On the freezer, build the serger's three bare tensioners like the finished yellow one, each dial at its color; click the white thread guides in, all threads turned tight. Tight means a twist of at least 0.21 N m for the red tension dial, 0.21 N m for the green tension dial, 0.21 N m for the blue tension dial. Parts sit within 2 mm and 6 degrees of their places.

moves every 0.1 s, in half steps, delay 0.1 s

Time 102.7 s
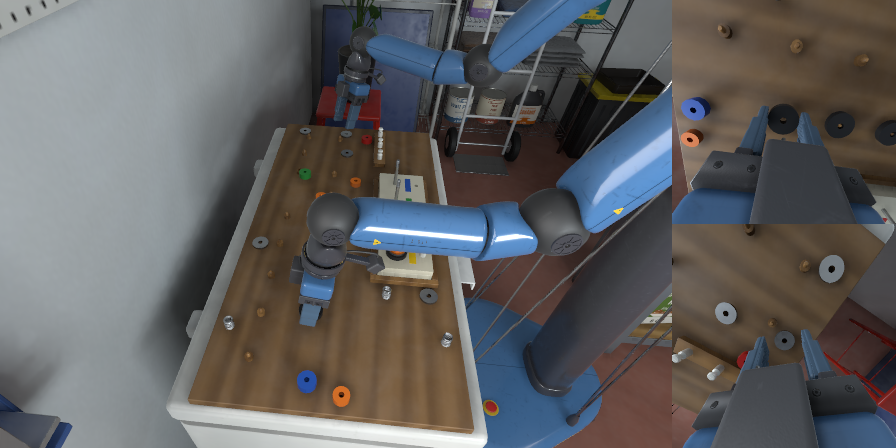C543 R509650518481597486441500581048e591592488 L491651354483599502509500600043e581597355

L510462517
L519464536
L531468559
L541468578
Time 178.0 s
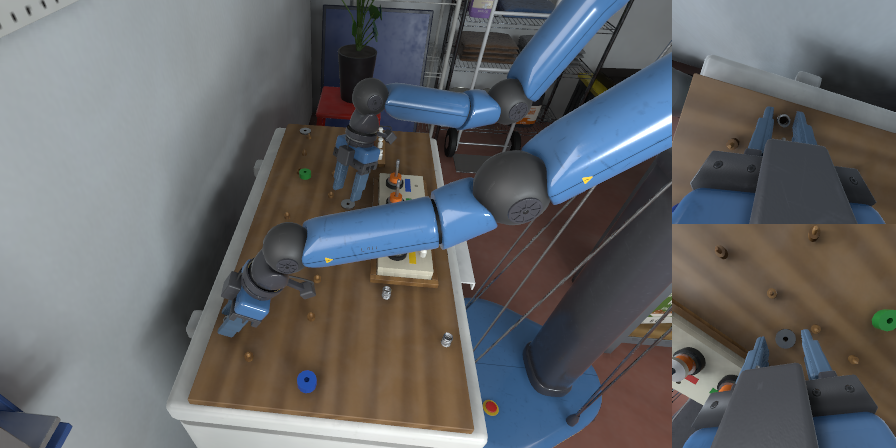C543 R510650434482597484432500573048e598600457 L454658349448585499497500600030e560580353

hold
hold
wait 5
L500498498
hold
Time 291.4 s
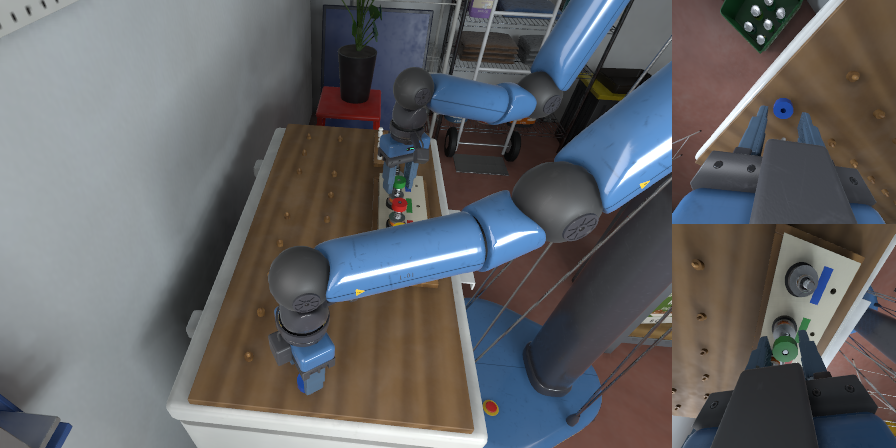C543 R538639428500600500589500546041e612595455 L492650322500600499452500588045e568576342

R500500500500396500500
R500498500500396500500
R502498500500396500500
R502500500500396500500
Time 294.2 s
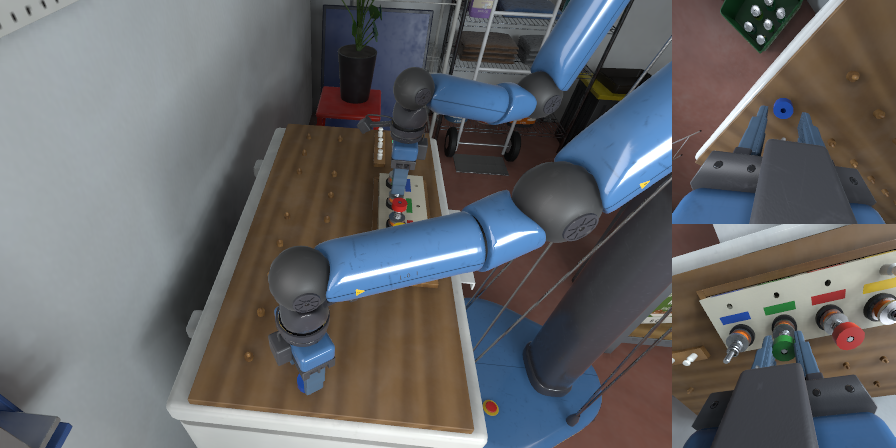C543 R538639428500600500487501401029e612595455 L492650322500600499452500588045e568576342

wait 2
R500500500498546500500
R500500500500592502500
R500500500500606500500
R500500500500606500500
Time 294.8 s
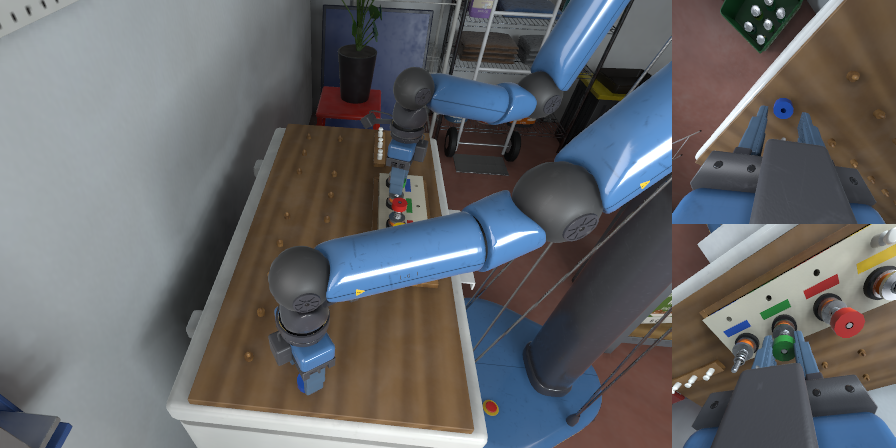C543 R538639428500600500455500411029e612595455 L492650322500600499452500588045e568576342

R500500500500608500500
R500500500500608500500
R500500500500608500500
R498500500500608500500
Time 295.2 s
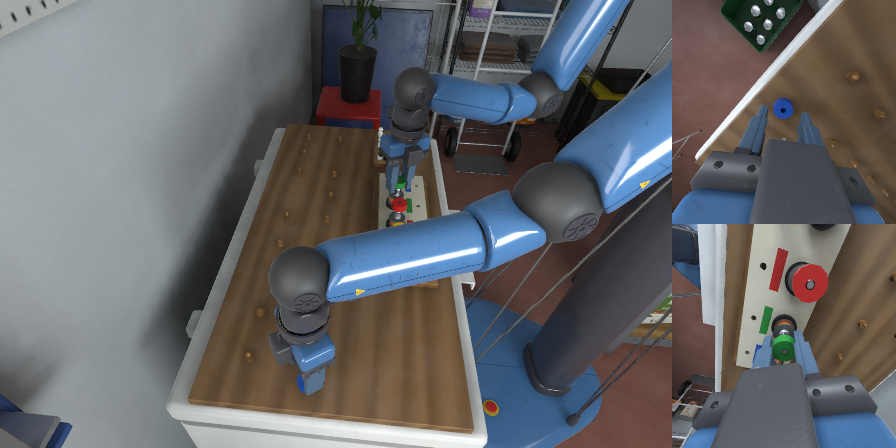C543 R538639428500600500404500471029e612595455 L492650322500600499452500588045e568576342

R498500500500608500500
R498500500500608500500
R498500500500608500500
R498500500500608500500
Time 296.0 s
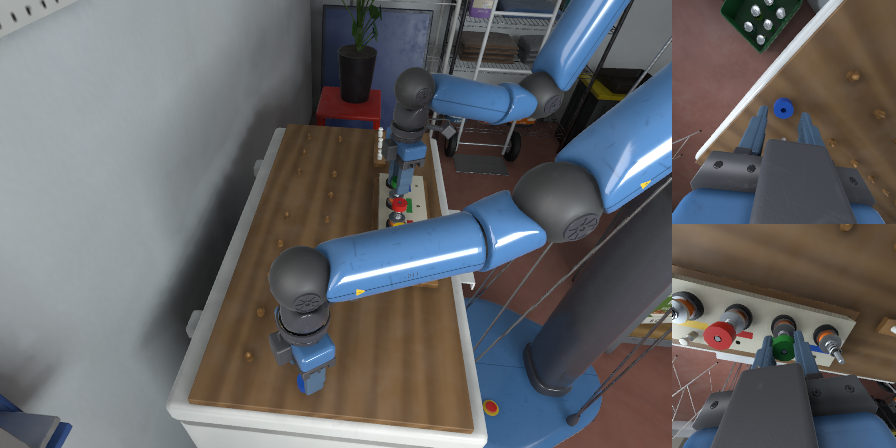C543 R538639428500600500488500599029e612595455 L492650322500600499452500588045e568576342

R498500500500608500500
R498500500500610500500
R498500500500608498500
R498500500500608498500
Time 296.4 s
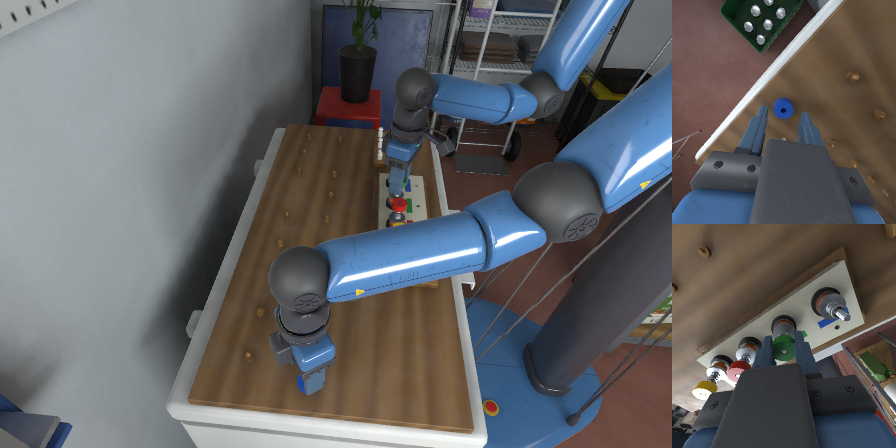C543 R538639428500600500556500583029e612595455 L492650322500600499452500588045e568576342

R498500500500608500500
R498500500500600500512
R498500502500562500500
R498500502500522500500
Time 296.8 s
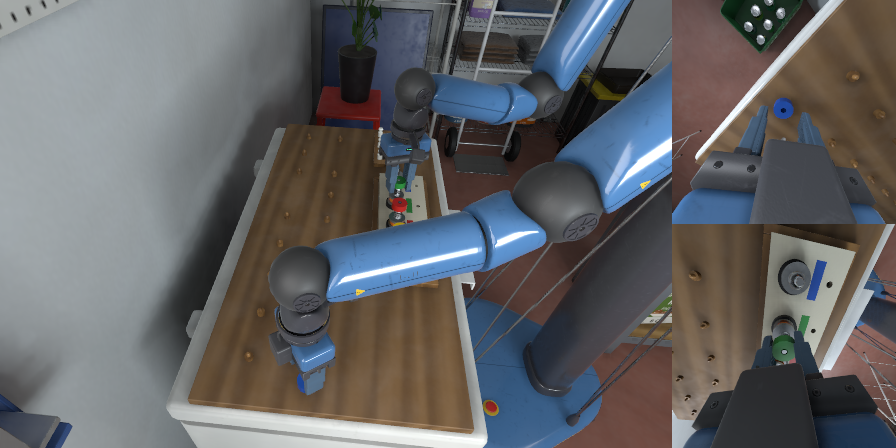C543 R538640427500600500598500518029e612595455 L492650322500600499452500588045e568576342

R500500500
R500500500500494500500
R502500500500456500500
R502500500500416500500
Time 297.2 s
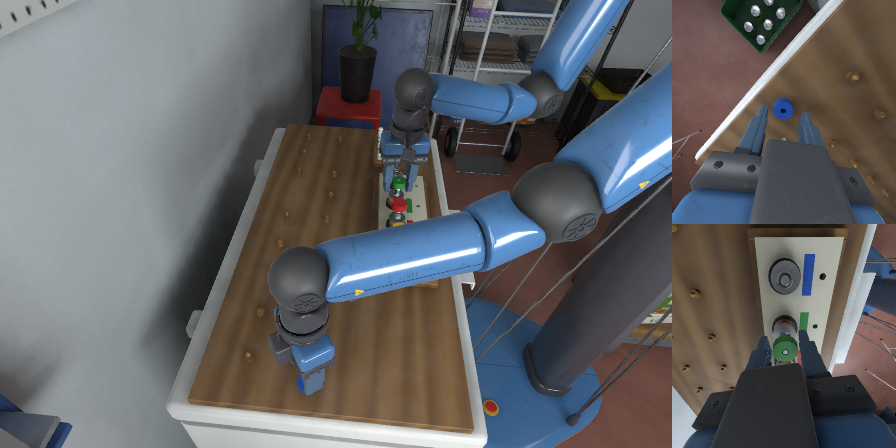C543 R538640428500600500599500514041e612595455 L491650322500600499452500588045e568576342

R502500500500400500500
R500500500500404500500
R500498500500440500500
hold
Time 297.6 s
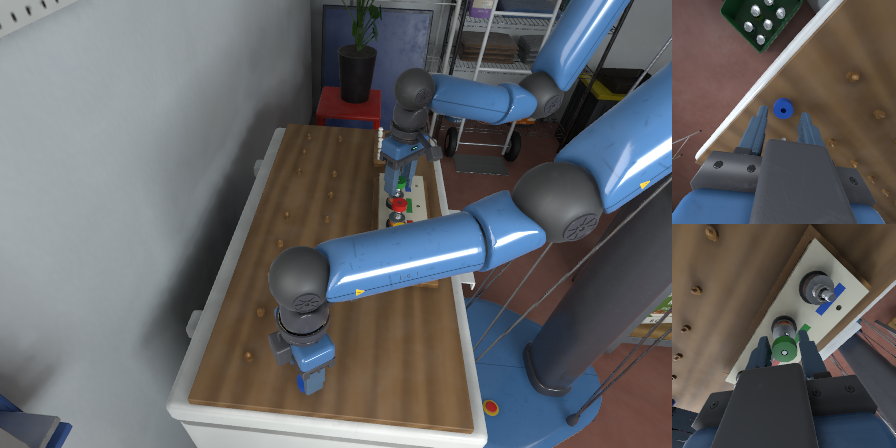C543 R538640428500600500571500570041e612595455 L492650322500600499452500588045e568576342

R500500500500496500500
R500500500500500500480
hold
hold
hold
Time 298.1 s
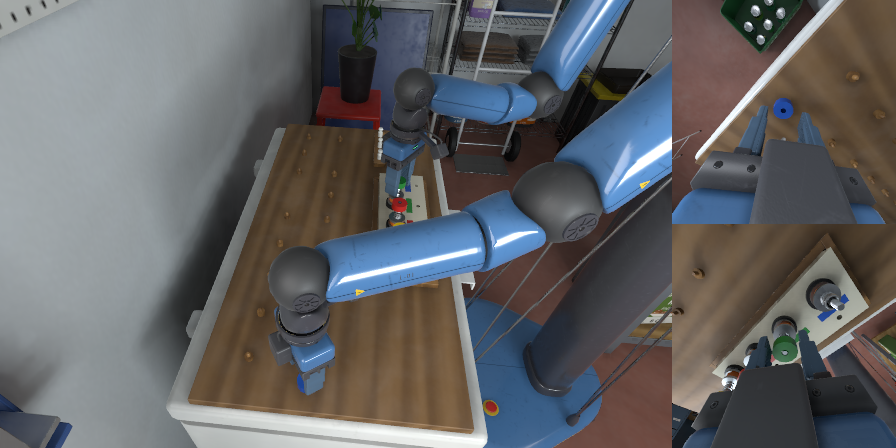C543 R538640428500600500565500576041e612595455 L492650322500600499452500588045e568576342

hold
hold
hold
hold
R500500500500532500500
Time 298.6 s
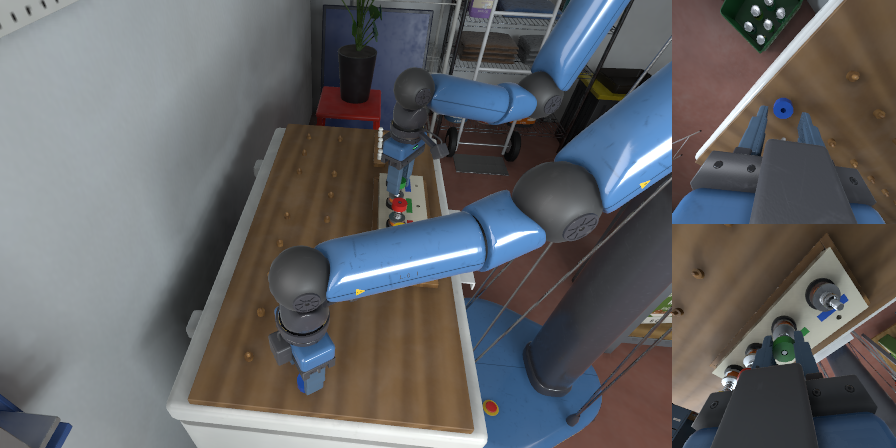C543 R538640428500600500565500576029e612595455 L492650322500600499452500588045e568576342

R500500500500566500500
R500500500500578500500
R500500500500576500500
R500500498500564500500
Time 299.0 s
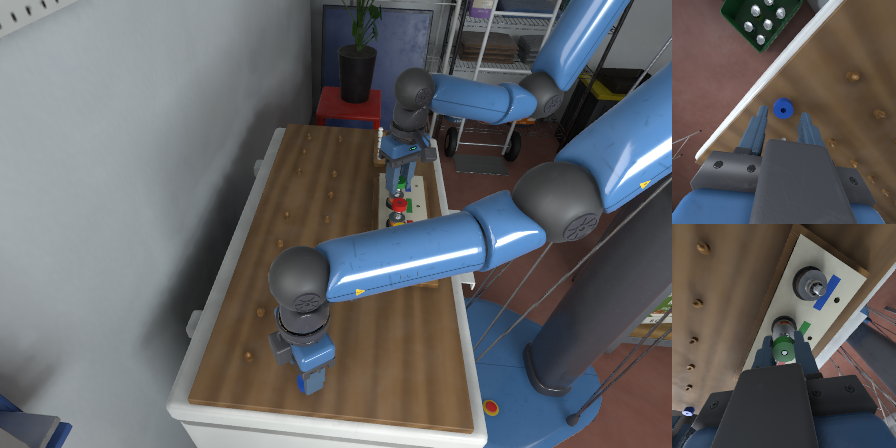C543 R538640428500600500592500539029e612595455 L492650322500600499452500588045e568576342

R500500498500552500500
R500500498500546500500
R500500500500544500500
R498500500500546500490
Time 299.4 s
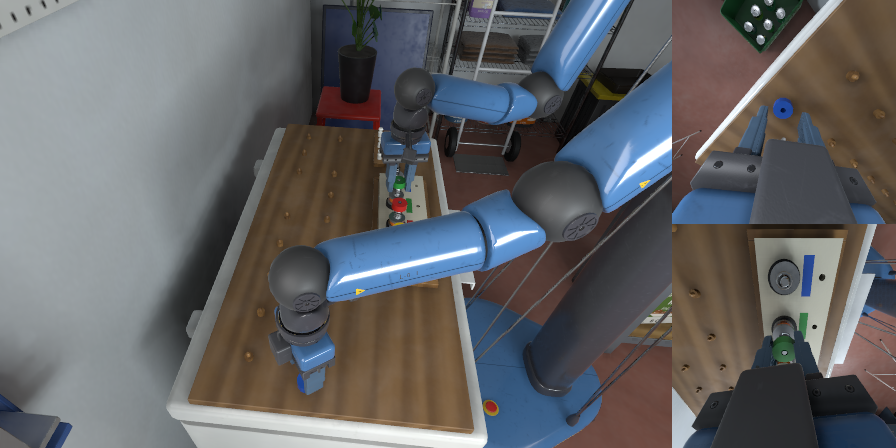C543 R538640428500600500600500505029e612595455 L492650323500600499452500588045e568576342

R498500498500544500500
R498500498500528500500
hold
hold
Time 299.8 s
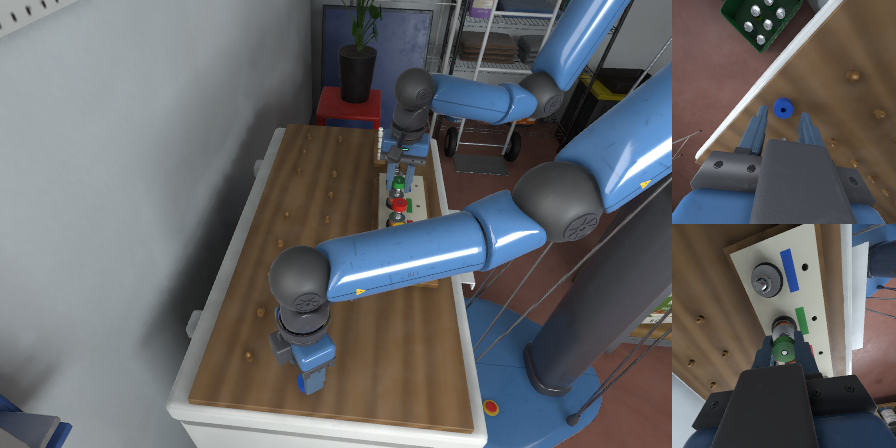C543 R538640428500600500598500478029e612595455 L492650323500600499452500588045e568576342

hold
hold
L500508498
L500518498
L500528498
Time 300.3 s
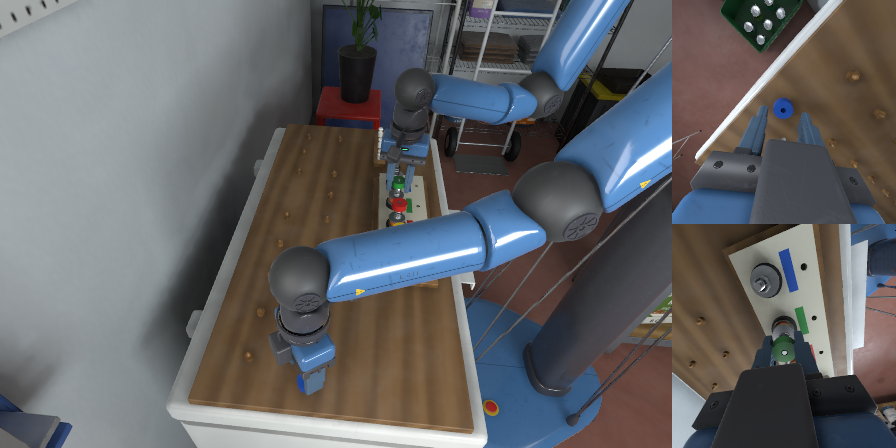C543 R538640428500600500598500478029e612595455 L492651322500600499452500588045e568576342

L500532498
L500530498
L500524500
L500516500
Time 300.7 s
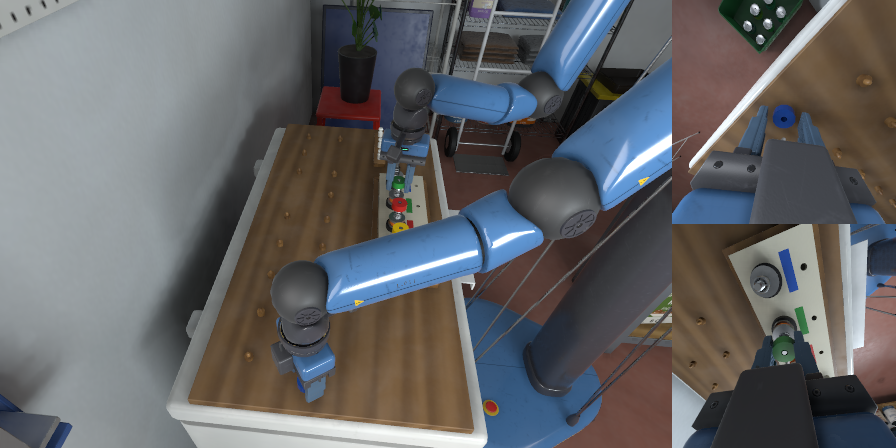C543 R538640428500600500597500478029e612595455 L492658322500600499452500588045e566574341

L500508500
L498504498
hold
L500500500
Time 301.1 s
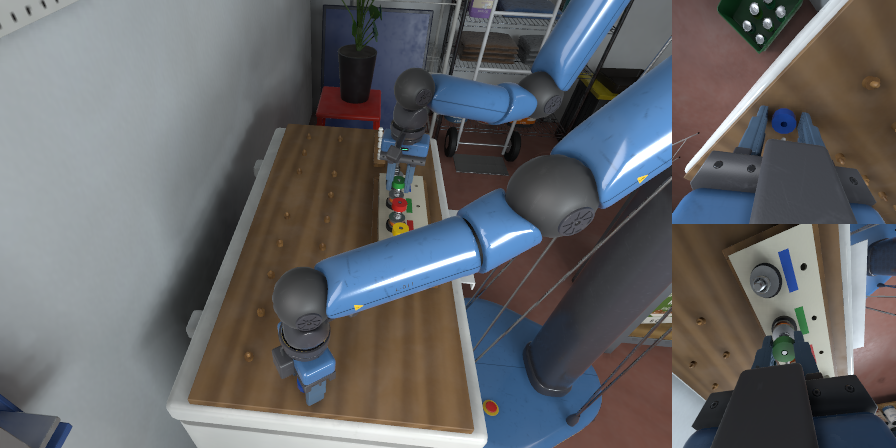C543 R538640428500600500597500478029e612595455 L492659322500600499452500588045e565573341

R498500498500500500515 L502500500500500500480
hold
hold
hold
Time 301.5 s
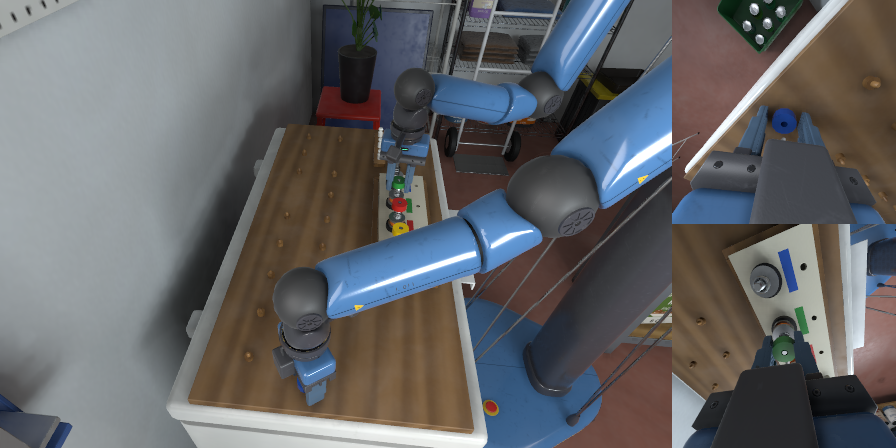C543 R538640428500600500597500478029e612595455 L492659322499600499452500588039e565574341

hold
R500500500
L500500500500500500492
hold
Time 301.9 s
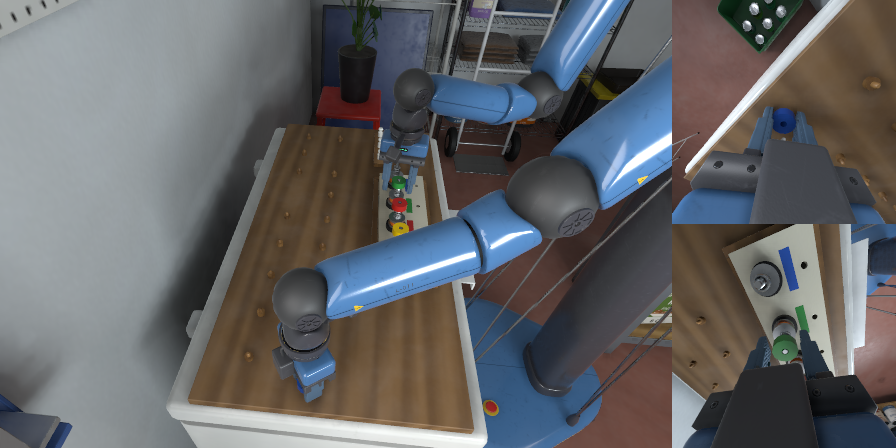C543 R538640427500600500597500477044e612595455 L492659322500600499452500588031e565574341

hold
hold
R500470500 L501480506
R500444502 L504460516
R501448508500496500500 L517454538
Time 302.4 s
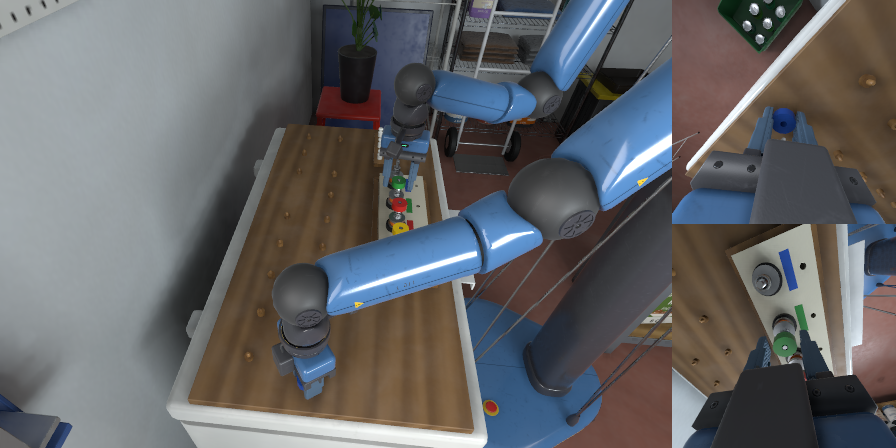C543 R538635428500600500597500478044e612595455 L492656323499600499452500588031e566575341

R503466516500492500500 L526456563
R501484534500482500500 L532460583
R499498552500472500483 L538462594
R498506564500466500500 L539466598
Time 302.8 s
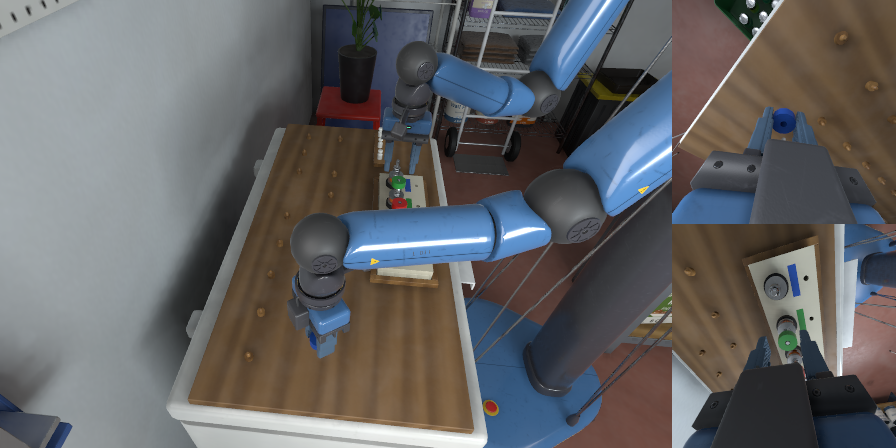C543 R538629435500600500600500491044e611595456 L499646340499600499452500588031e579585350

R500508570500464500500 L539468598
R500508570500462500500 L537470598
R498510570500462500500 L537472598
R498514570502462500500 L539474598
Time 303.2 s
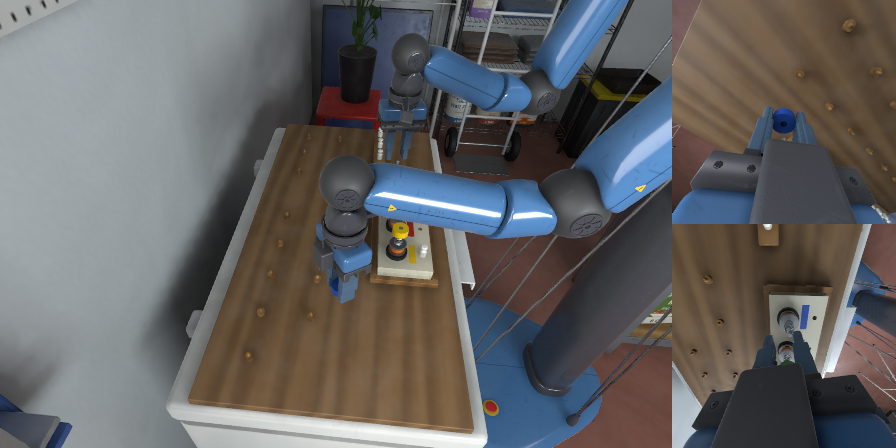C543 R538631448500600499599500516027e613595460 L506640359499600499452500588031e585589356

R500516570502462500500 L539476596
R499516572500462500500 L537478596
R499516572500462500500 L537480596
R500518570502462500500 L537482598
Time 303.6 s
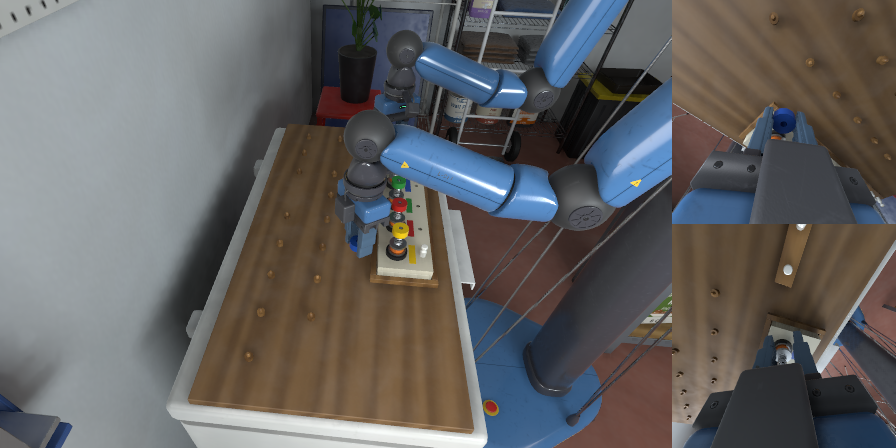C543 R537635464500600499590500543027e614596463 L514635380499600499452501588031e591591363

R500520570502462500500 L537484596
R498520570500462500500 L537486596
R498520570500462500500 L537490594
R500520570502462502500 L537492596
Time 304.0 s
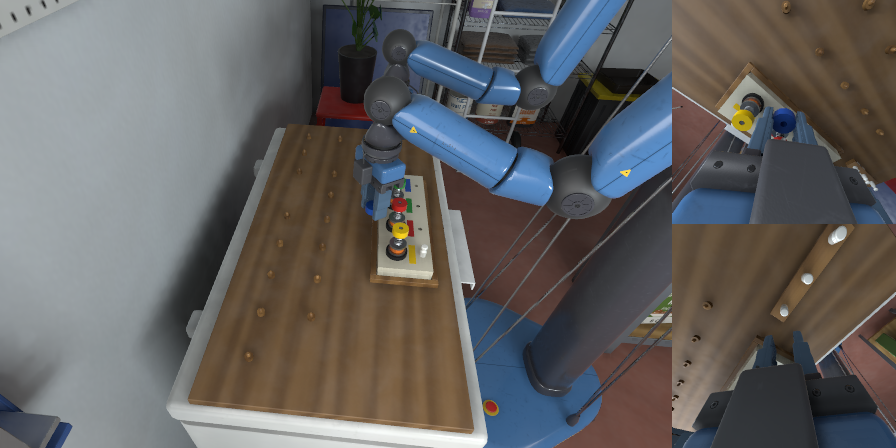C543 R537640482501600499572500570027e614596468 L524631404499600499452501588031e594591371

R500520570502462502500 L537494596
R500518570500462500500 L537496596
R500518570500462500500 L537498596
R498516570502462500500 L537502596
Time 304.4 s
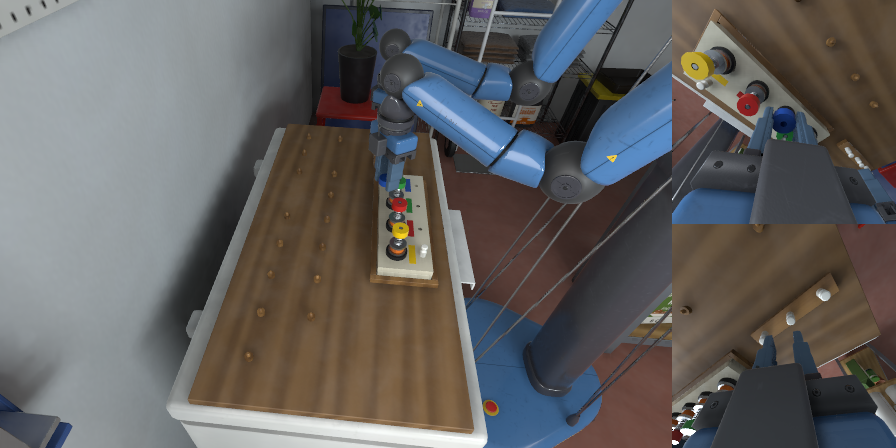C543 R537644495500600499552501586027e613595471 L531631423499600499452501588031e595590377

R498514570502462500500 L535502594
R500512562502466500500 L532502583
R501508552500472500500 L528502571
R499506532500482500500 L520502546
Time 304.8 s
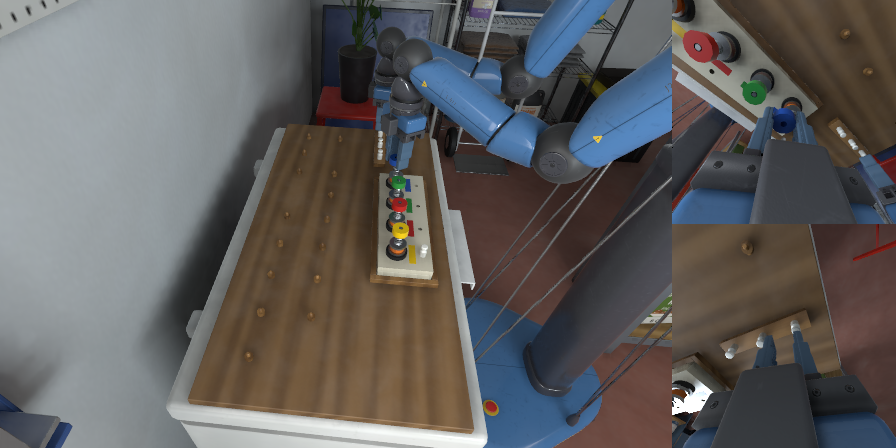C543 R537647511500600499525501597027e608593477 L539631444500600499452501588031e594587388

R499502516502490500500 L510502521
L503500506
hold
R500500498
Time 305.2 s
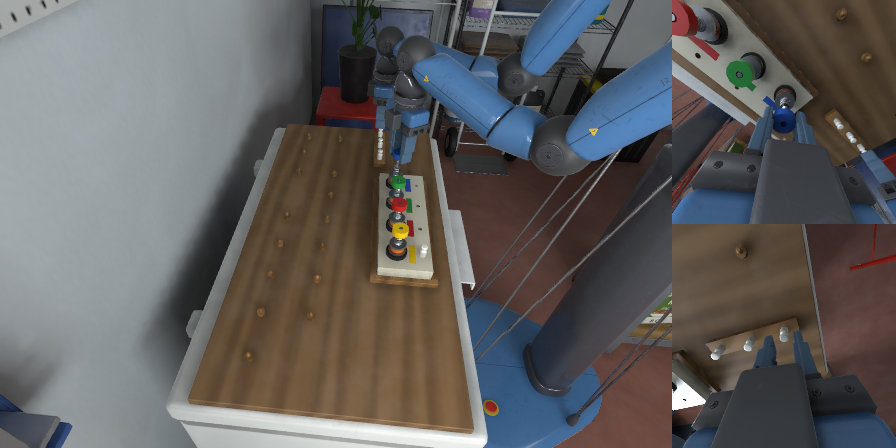C543 R536648513500600500520500598027e608593478 L540632447500600499452500588031e595586390

hold
L500500500
hold
hold
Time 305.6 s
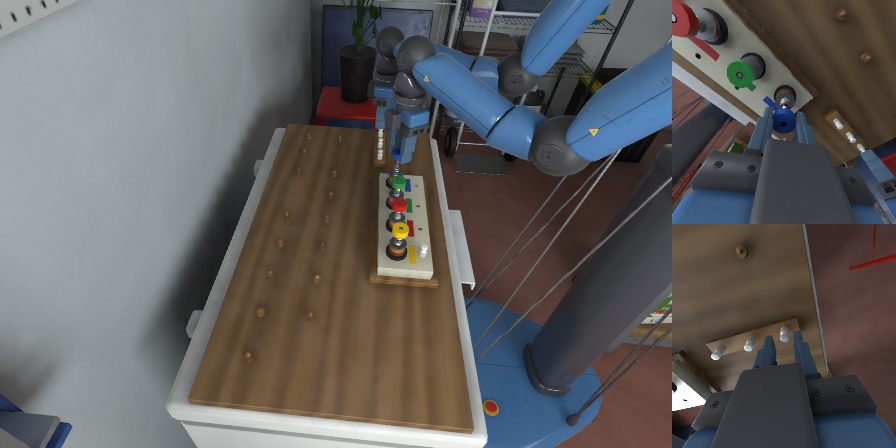C543 R536648513500600500521500598027e608593477 L540632447500600499452500588031e594586389

hold
L500500500
hold
L500500500
hold
L498500500
L498502502
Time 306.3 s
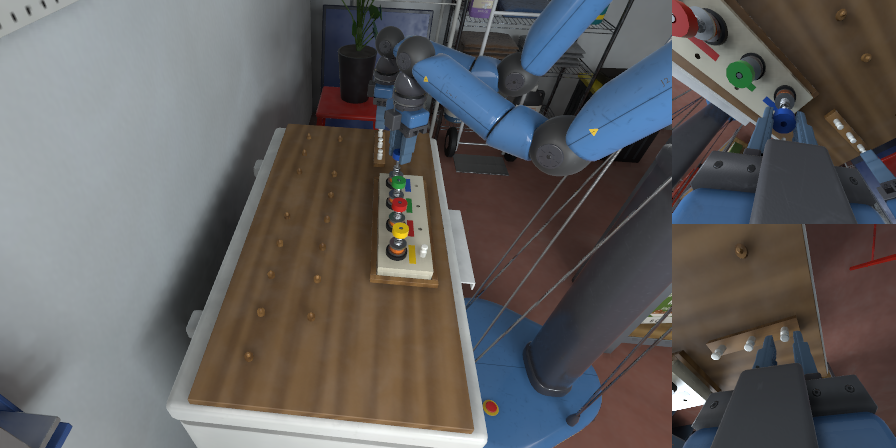C543 R536648513500600500521500598027e608593477 L540632447500600499452500588031e594586389

L500506502
L500508500
L500510498
L500510500
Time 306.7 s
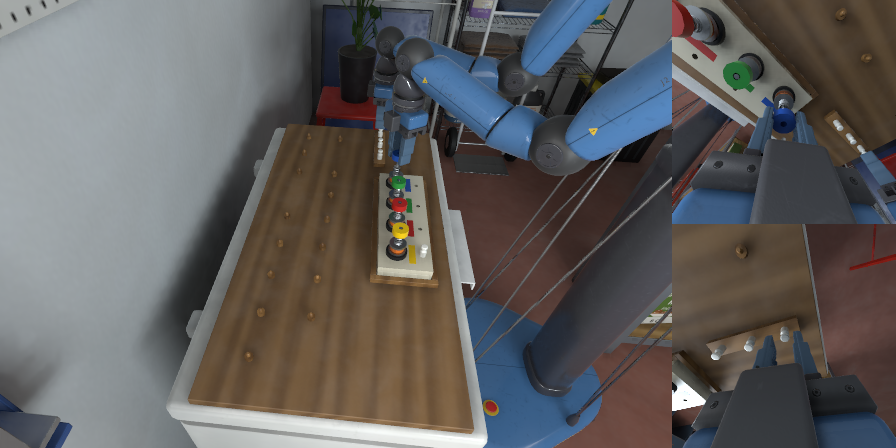C543 R536648513500600500521500598027e608593477 L540633447500600499452500588031e594586390

L500514500
L500514500
L500510500
L500508500
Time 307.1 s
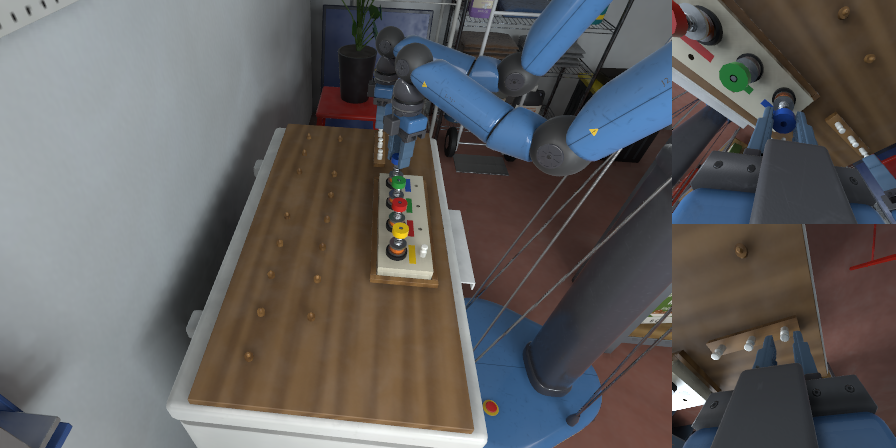C543 R536648513500600500521500598027e608593477 L540636447500600499452500588031e595586389

L500506500
hold
hold
hold
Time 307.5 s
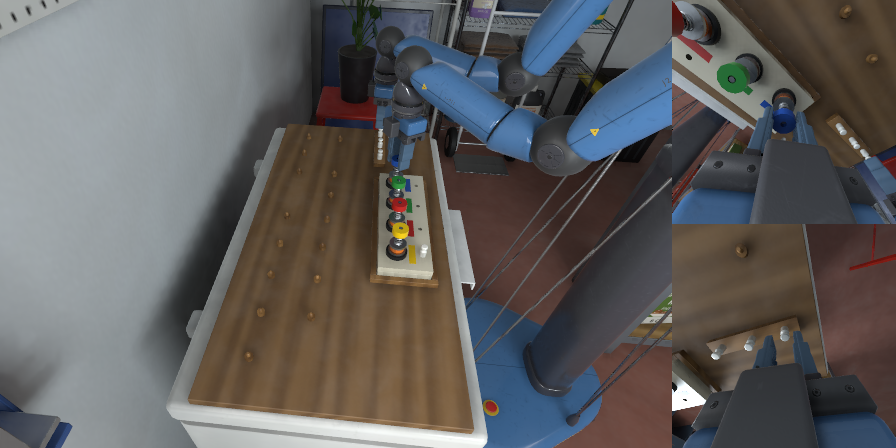C543 R537648513500600500521500598027e608593477 L540636447500600499452500588031e594586389

L500504498500546500490
L500504498500592500500
L500504498500608500500
L500504498500610498500
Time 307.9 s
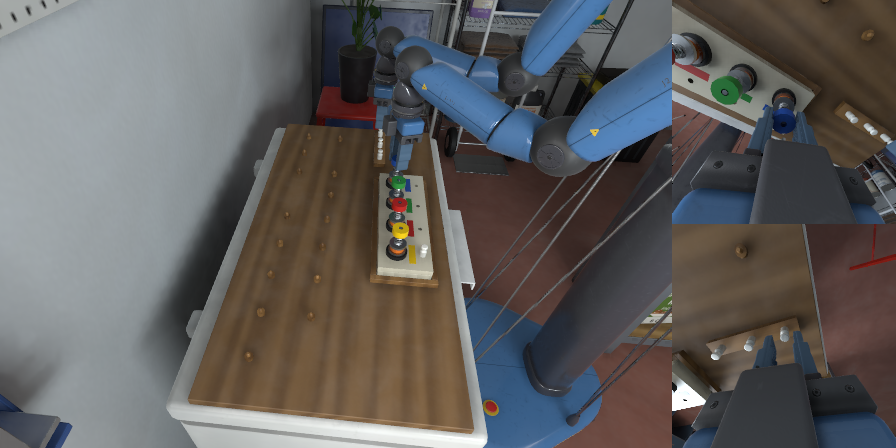C543 R537648513500600500521500598027e608593477 L540636447500600499483500599031e595586389

L500504498500612498500
L500504498500612500500
L500504498500610500500
L500504498500610498500
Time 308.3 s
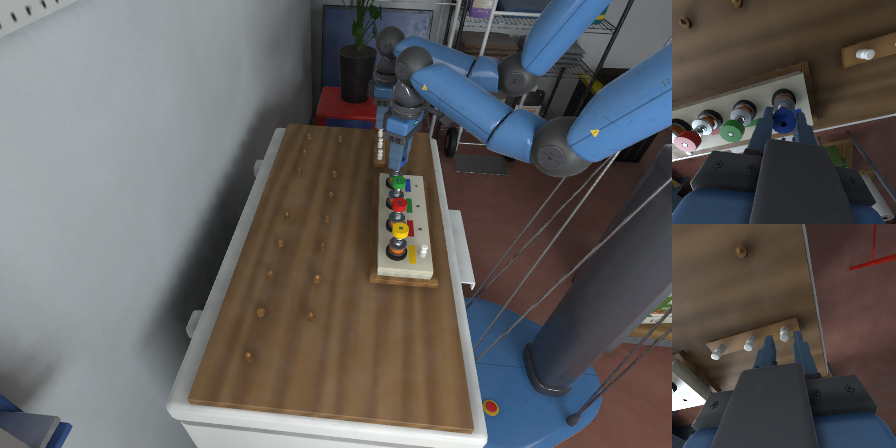C543 R537648513500600500521500598027e608593477 L540636447499600500562501579031e595586389

L500504498500612498500
L498504498500612500500
L498504498498610500500
L498504498498610500500
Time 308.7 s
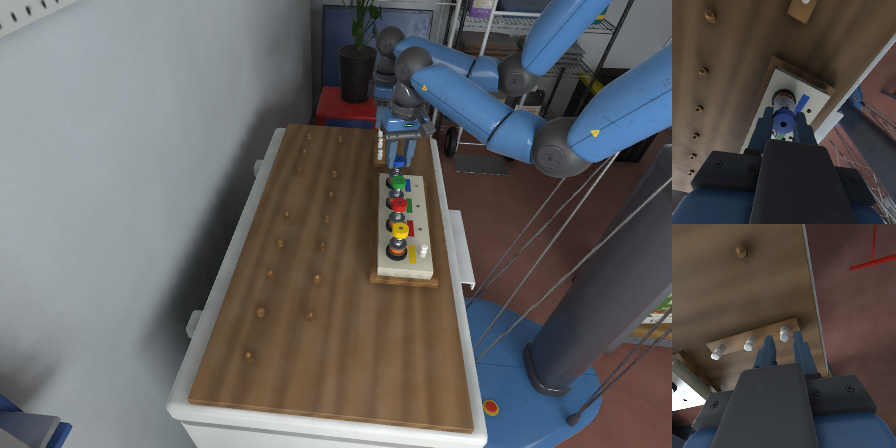C543 R537648513500600500521500598027e608593477 L540636447500600500600500507031e595586389

L498504498500612500500
L498504498500612500500
L498504498498610500500
L498504498498610500500
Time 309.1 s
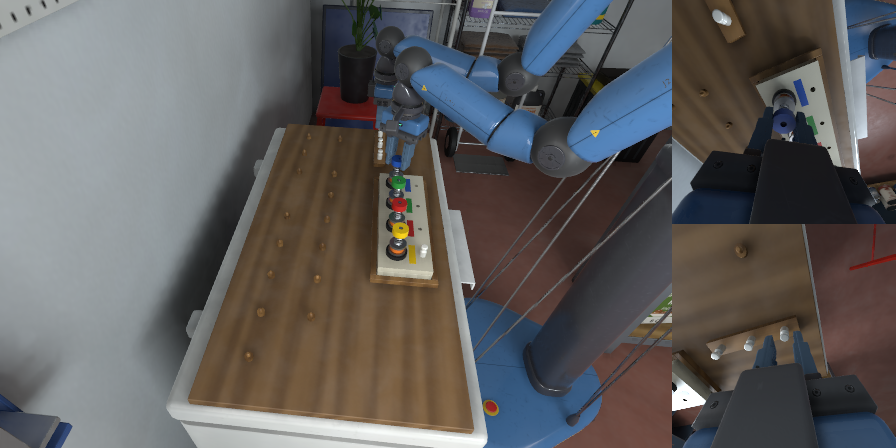C543 R537648513500600500521500598027e608593477 L540637447500600500565500424031e595586389

L498504500498612500500
L498504500498612500500
L498504500498610500500
L498504500498604500510
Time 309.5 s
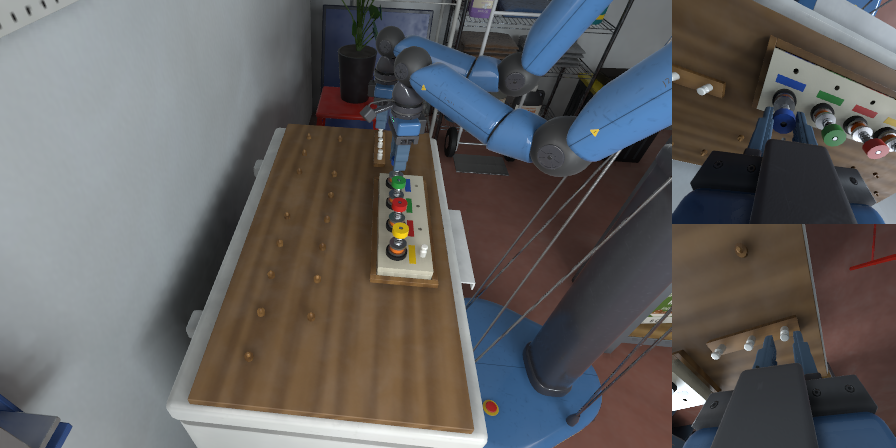C543 R537648513500600500521500598027e608593477 L540637447500600500499500400031e594586389

L498504498500566500500
hold
L498504498498504500500
hold
